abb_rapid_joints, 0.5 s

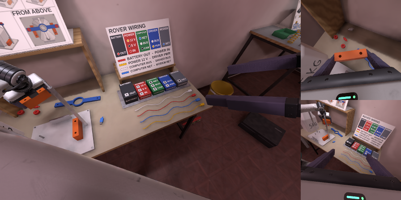R joints 50 54 -19 135 -86 77 2, 396 -98 414, 37 72 -59, 91 -42 4, 128. L joints -26 61 32 103 -147 87 71, 337 691 157, 14 54 -83, 97 -25 0, 110. Torso joints 369. Base. Head 16 52. Camera 143 21 612, 60 17 -78, 28 -96 0
T_ROB_R: MoveAbsJ [49.8,54.3,-19.4,134.8,-86.4,76.9,1.9], vmax, fine, tool0;
T_ROB_R: g_MoveTo 128.0;
T_ROB_L: MoveAbsJ [-26.0,61.0,31.6,103.0,-147.0,86.9,71.0], vmax, fine, tool0;
T_ROB_L: g_MoveTo 109.6;
Set_torso [369.3];
Set_base [0.0,0.0,0.0];
Set_head [16.1,51.6];

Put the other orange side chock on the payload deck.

T_ROB_R: MoveAbsJ [49.6,54.3,-19.4,134.8,-86.5,76.8,1.8], vmax, fine, tool0;
T_ROB_L: MoveAbsJ [-15.5,73.8,13.3,96.6,-139.3,94.5,98.3], vmax, fine, tool0;
T_ROB_L: g_MoveTo 99.6;
Set_torso [370.2];
Set_base [-0.1,0.0,0.0];
